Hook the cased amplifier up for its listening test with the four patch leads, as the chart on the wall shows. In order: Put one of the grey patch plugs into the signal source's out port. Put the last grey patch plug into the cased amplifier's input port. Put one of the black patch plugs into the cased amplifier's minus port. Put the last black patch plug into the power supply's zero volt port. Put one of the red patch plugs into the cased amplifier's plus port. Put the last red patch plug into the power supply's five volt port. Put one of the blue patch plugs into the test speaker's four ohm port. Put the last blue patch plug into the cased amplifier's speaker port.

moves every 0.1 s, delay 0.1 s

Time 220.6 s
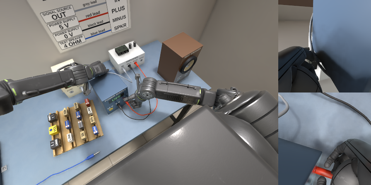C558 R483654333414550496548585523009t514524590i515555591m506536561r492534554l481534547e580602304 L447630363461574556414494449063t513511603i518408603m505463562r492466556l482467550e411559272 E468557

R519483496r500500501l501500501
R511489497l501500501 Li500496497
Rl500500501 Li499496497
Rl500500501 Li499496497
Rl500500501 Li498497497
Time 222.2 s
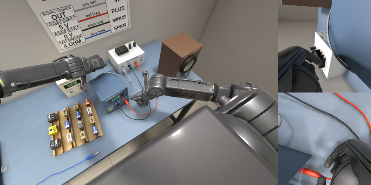C558 R490647332413550495548585523009t514524590i515555591m506537562r492534555l482533550e587596304 L446620364461573556414493449061t513511603i513410604m505463562r492466556l482467550e409550272 E468557

hold
hold
hold
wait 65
R501496500503498499500t500497501i499502500 L497498493500498499500t500492502i500508502
R502492502505496498500 L494497486499496497500t500489498i500513495
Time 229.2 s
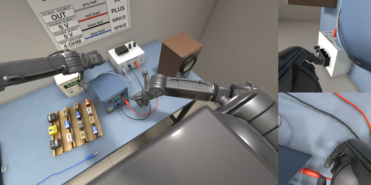C558 R490647332414550495548585523009t514524590i515555591m506537562r492534555l482533550e587595304 L446616364461573556414493449061t513511603i513411604m505463562r492466556l482467550e409546272 E468557

R503486505510493496500i500502500 L489496476498492495500t500486493i500516490
R503481508514490495500t500499500e502488510 L485494467497489493500t500487488i500512487
R504474511519487494500e504484512 L479493456496485491500t500489489i501510492
R506469514523484493500 L474491448494481489500t501489493i501510496
R507465515526483491500 L471490442494479487500t501490497i501509499
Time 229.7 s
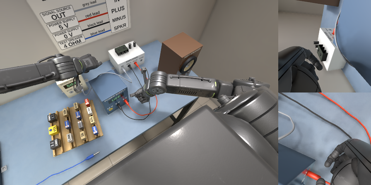C558 R492641335418556494548575544013t514521591i514557591m506537562r492534555l482533550e589590308 L440614352460579547422498437029t513490592i513433592m505463562r492466556l482467550e396548261 E468557

R507464515527482491500 L470489439493477486500
R507463516527481491500 L469489437493477486500t500497500i500504500e466497450
R507463516527481491500 L468489437492477486500e469495447
R507463516528481491500 L468489437492477486500e472493444
R507464516528481491500 L469490437492477486500t500497500e476493442
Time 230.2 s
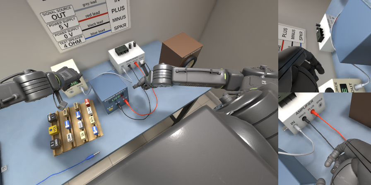C558 R495627342426568497541548577013t514521591i514558591m506537562r492534555l482533550e592582311 L429611329464589528444504417017t514482591i514442592m505463562r492466556l482467550e384548245 E468557

R507464516528481491500 L469490437493477487500t500500499i500501499
R507464516527481491500 L470491439493478487500t500495498i501506498m500500499r500500498l500500499
R508463515527481491500 L473492446493480488500t500499500i500501500m500500501r499500500l500501500
R508463515527481491500 L477493454494483490500t500496499i500504499m500500499r500500499l500500499
R508464516528481491500 L483495465495487493500t500500501i499497501m500500501r500500501l500500501
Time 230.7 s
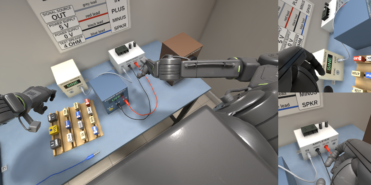C558 R499611350437577508517504599013t514521591i514558591m506537562r492534555l482533550e598567312 L416607302478597509476503403012t514479590i515445591m505464562r491466555l482467550e375546215 E468557

R508465516528481491500 L488496475496491495500
R508465515527481491500 L494498486
R508466514526482492500 L497499493
R507470513523484493500
R506475511520486494500
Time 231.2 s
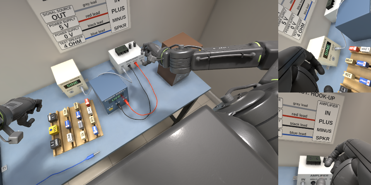C558 R502598357443579521490468594013t514521591i514558591m506537562r492534555l482533550e602555311 L412606294483598503486500401013t514478591i514443591m505464563r492466556l482467550e375546208 E468557

R504481508515489495500
R503486505511492497500
R502492502506496498500
hold
hold
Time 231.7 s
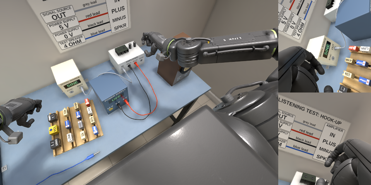C558 R504590361445578529474450583013t514521591i514558591m506537562r492534555l482533550e603545309 L411606293483598502486500401013t514478591i514442591m505464563r492466556l482467550e375546208 E468557

hold
hold
hold
R501499499
hold
hold
R501499499
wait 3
B498497498
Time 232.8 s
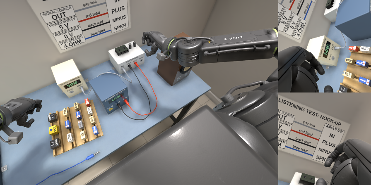C558 R504590361445578529474450583013t514521591i514558591m506537562r492534555l482533550e603545308 L411606293483598502486500401013t514478591i514442591m505464563r492466556l482467550e375546208 E468557

B492487491
B483473482
B476462475
B471456470
B470455469
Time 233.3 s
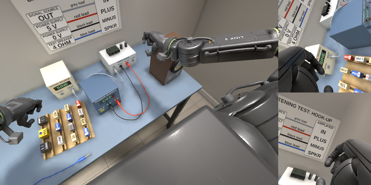C558 R505590361445578530473450583013t514521591i514558591m506537562r492534555l482533550e607544308 L413606293483599502486500401013t514478591i514442591m505464563r492466556l482467550e378546208 E468557

B473459472
B480468478
B488480486
hold
hold
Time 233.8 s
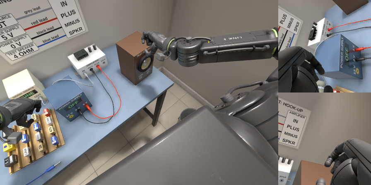C558 R503590361444578529474450583013t514521591i514558591m506537562r492534555l482533550e601546309 L410605293482598502486500401013t514478591i514442591m505464563r492466556l482467550e372546207 E468557

hold
hold
hold
hold
hold
